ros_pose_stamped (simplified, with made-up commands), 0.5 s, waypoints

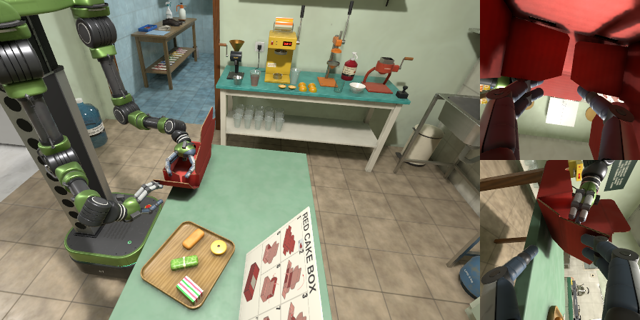R 465 -259 826, 56 82 -7, 6 5 100, 67, tips 0 -43 145, 12 40 147, -12 42 146. L 519 -166 860, 0 -93 -37, 99 4 -11, 52, tips 0 36 145, 12 -33 147, -12 -33 146. Base. Camera 831 -905 1534, -7 79 -61, 99 12 4
right_pose: {position: {x: 0.4651, y: -0.2595, z: 0.8262}, orientation: {x: 0.223, y: 0.698, z: 0.652, w: 0.195}}
right_gripper: {position: 0.0668}
right_thumb: {thumb_x: 0.0000, thumb_y: -0.0432, thumb_z: 0.1453}
right_index: {index_x: 0.0115, index_y: 0.0395, index_z: 0.1466}
right_middle: {middle_x: -0.0115, middle_y: 0.0420, middle_z: 0.1463}
left_pose: {position: {x: 0.5189, y: -0.1656, z: 0.8605}, orientation: {x: 0.549, y: 0.619, z: -0.420, w: 0.374}}
left_gripper: {position: 0.0519}
left_thumb: {thumb_x: 0.0000, thumb_y: 0.0360, thumb_z: 0.1454}
left_index: {index_x: 0.0115, index_y: -0.0331, index_z: 0.1466}
left_middle: {middle_x: -0.0115, middle_y: -0.0330, middle_z: 0.1463}
base: {forward: 0.0000, left: 0.0000, turn_left: 0.000}

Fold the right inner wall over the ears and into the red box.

right_pose: {position: {x: 0.4767, y: -0.2413, z: 0.8433}, orientation: {x: 0.216, y: 0.688, z: 0.665, w: 0.194}}
right_gripper: {position: 0.0689}
right_thumb: {thumb_x: 0.0000, thumb_y: -0.0433, thumb_z: 0.1450}
right_index: {index_x: 0.0115, index_y: 0.0431, index_z: 0.1466}
right_middle: {middle_x: -0.0115, middle_y: 0.0419, middle_z: 0.1463}
left_pose: {position: {x: 0.5184, y: -0.1651, z: 0.8544}, orientation: {x: 0.546, y: 0.622, z: -0.423, w: 0.368}}
left_gripper: {position: 0.0357}
left_thumb: {thumb_x: 0.0000, thumb_y: 0.0257, thumb_z: 0.1436}
left_index: {index_x: 0.0115, index_y: -0.0254, index_z: 0.1451}
left_middle: {middle_x: -0.0115, middle_y: -0.0254, middle_z: 0.1452}
